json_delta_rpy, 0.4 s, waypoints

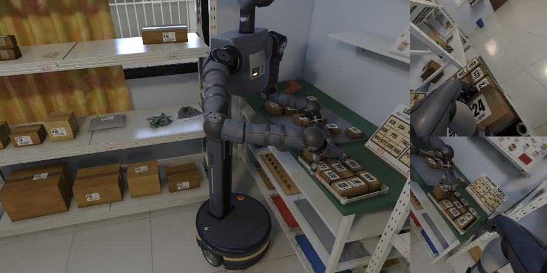R 559 -194 296, 3 13 -99, 23 96 14, 96, tips 15 -12 123, 21 106 124, 4 106 125, -13 107 122, -28 104 102. L 397 191 106, 0 0 -100, -84 54 0, 68, tips 15 -3 125, 21 -86 125, 4 -87 125, -12 -86 122, -28 -85 109. Base. Camera 806 -1077 940, -60 61 -52, 73 68 -4

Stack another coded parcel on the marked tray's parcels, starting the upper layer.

{"right": {"position": {"x": 0.0, "y": -0.3, "z": 0.0}, "thumb": {"thumb_x": -0.1, "thumb_y": 0.1, "thumb_z": 0.0}, "index": {"index_x": 0.0, "index_y": -0.1, "index_z": 0.0}, "ring": {"ring_x": 0.0, "ring_y": -0.1, "ring_z": 0.0}, "little": {"little_x": 0.0, "little_y": -0.1, "little_z": 0.0}}, "left": {"position": {"x": 0.5, "y": -0.4, "z": -3.0}, "rotation": {"roll": 0.0, "pitch": -0.1, "yaw": 0.0}, "grip": 0.79, "thumb": {"thumb_x": -0.1, "thumb_y": 4.6, "thumb_z": -0.2}, "index": {"index_x": 0.1, "index_y": -4.7, "index_z": 0.0}, "middle": {"middle_x": -0.1, "middle_y": -4.5, "middle_z": 0.1}, "ring": {"ring_x": -0.1, "ring_y": -4.2, "ring_z": 0.0}, "little": {"little_x": -0.1, "little_y": -5.3, "little_z": -0.1}}}
